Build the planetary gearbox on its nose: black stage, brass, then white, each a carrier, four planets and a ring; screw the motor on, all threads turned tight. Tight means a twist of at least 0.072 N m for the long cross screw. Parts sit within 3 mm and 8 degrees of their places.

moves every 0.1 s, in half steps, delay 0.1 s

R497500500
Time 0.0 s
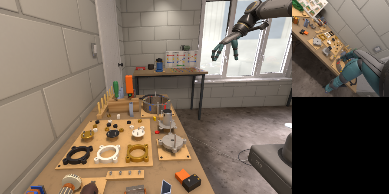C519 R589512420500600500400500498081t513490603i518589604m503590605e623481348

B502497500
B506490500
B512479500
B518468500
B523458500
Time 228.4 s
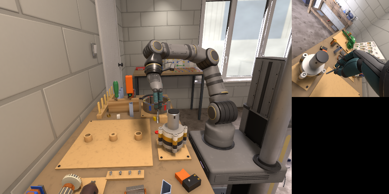C519 R508547370500600500497500400002t513532605i520547606m506547605e573513434

R514514492
R515516489
R510516490
R503516492
R500514494
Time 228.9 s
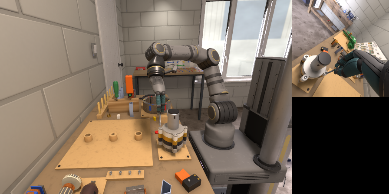C519 R510549369500600500497500400002t513532605i520547606m506547605e574514434

R497512494
R496510496e491504502
R496510496
hold
hold
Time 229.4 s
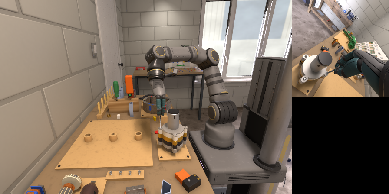C519 R510552367500600500497500400002t513532605i520547606m506547605e574514435

hold
hold
R499492501m500498499
R499486501
R494480505m500499500
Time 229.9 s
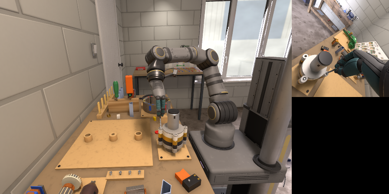C519 R510552367500600500497500400000t513535604i520546605m506546605e573514435

R491480511
R488484517
R488490519
hold
hold
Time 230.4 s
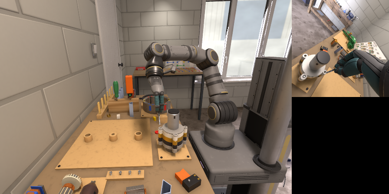C519 R508549369500600500497500400000t513535604i520546605m506546605e573514434

hold
hold
hold
hold
R499500501
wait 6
R506504497
R510510493
R512514489
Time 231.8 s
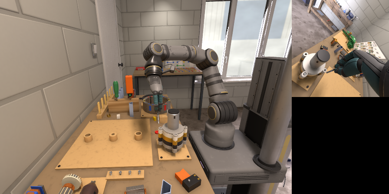C519 R508549370500600500497500400000t513535604i520546605m506546605e573514435

R508518488
R503518489
R499516493
R496514493
R496512496
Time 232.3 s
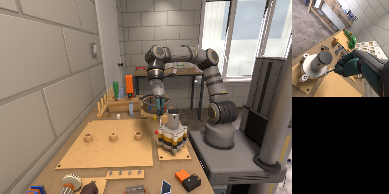C519 R509552368500600500497500400000t513535604i520546605m506546605e573514435

hold
hold
hold
hold
R503508503496500504500
R507518507493500510500
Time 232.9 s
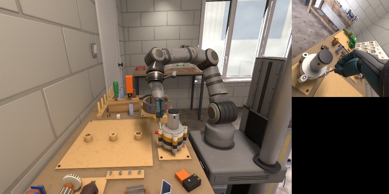C519 R509554367500600500497500400000t513535604i520546605m506546605e573514435

R508528509491500511500
R507534507493500510500
R501538504
R500540503
R499540501
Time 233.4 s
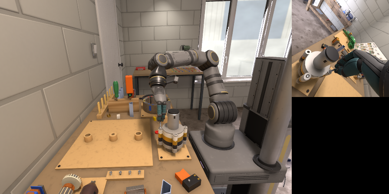C519 R510558368495600496497496400000t513535604i520546605m506546605e576516439

R500536500
R500526500
hold
hold
hold
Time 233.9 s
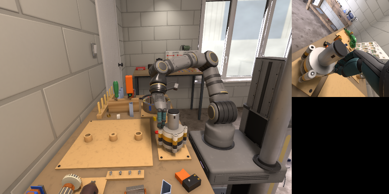C519 R510565368494600496497495400000t513535604i520545605m506545605e575517440

hold
hold
Rt500498500i500502500m500502500
Rt499492500i501507500m500507500
Rt499488500i500511500m500511500
hold
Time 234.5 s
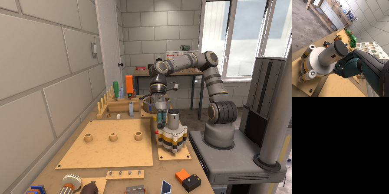C519 R510565368494600495497495400006t513531604i520549605m506549605e575517440

hold
Ri500502500
hold
R499498501
R499486501
R499472501
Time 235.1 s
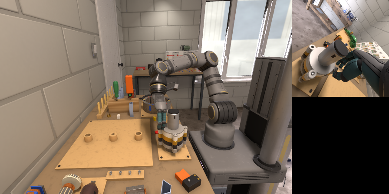C519 R510565368494600496497495400021t512523604i520556605m506556605e575517440

R499460501
R499456501
R499466501
R500478500
hold
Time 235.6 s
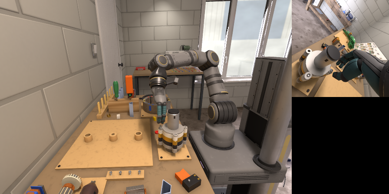C519 R510558368494600496497495400021t512523604i520556605m506556605e576516439

hold
hold
hold
R499484501t501502500m500499500
R500466506t501503500i500499500
R504444519t500501500i500499500
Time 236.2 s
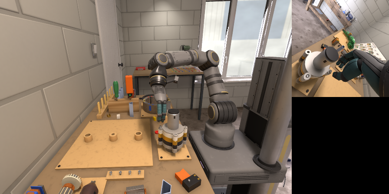C519 R510557368494600496497495400020t513523604i520556605m506556605e576516439

R508432539t500502500m500499500
R517446571500500497500t500499500i500499500
R526472601502500496500t500502500
R529502623503500494500t500499500e546536556
R535524632e552544559
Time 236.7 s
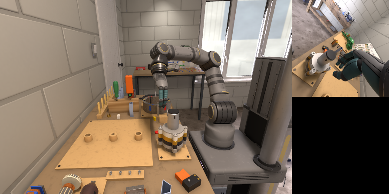C519 R512548377495600496497495400018t513525604i520555605m506555605e580517442

R534538634504500496500e554546556
R534544634504500496500
R534546634504500496500
R533544630504500496500
R532542620504500496500
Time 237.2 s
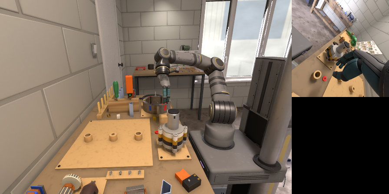C519 R519554402497600497497497400018t513524604i520555605m506555605e590526452

R527540606503500494500
R521546584503500494500
R515554563
R508554539
R505548520
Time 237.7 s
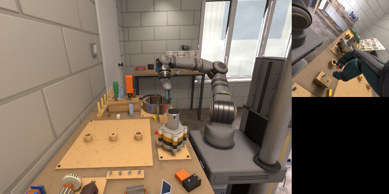C519 R524563422500600499497499400018t513524604i520555605m506555605e598532456

R501534507
hold
hold
hold
hold
